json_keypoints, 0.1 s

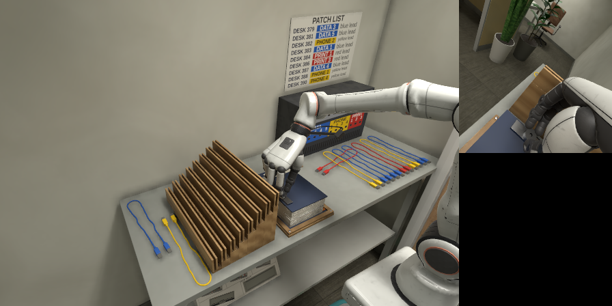R 447 231 122, -3 2 -100, -22 97 2, 15, tips 20 47 176, 34 84 177, 9 83 177, -14 57 86, -30 57 78. Base. Camera -99 696 705, 76 -37 -53, -45 -89 -1
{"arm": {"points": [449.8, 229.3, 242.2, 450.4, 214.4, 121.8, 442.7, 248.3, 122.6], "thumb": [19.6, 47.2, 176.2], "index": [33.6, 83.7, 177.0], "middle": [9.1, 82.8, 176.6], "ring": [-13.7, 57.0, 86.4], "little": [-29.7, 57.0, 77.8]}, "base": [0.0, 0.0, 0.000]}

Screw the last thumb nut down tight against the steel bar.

{"arm": {"points": [446.2, 228.7, 242.6, 443.6, 221.9, 122.4, 446.9, 242.2, 122.9], "thumb": [23.0, 58.2, 173.2], "index": [33.1, 81.6, 176.3], "middle": [9.0, 80.1, 175.3], "ring": [-13.7, 58.0, 82.4], "little": [-29.7, 58.0, 74.8]}, "base": [-0.1, 0.0, 0.000]}
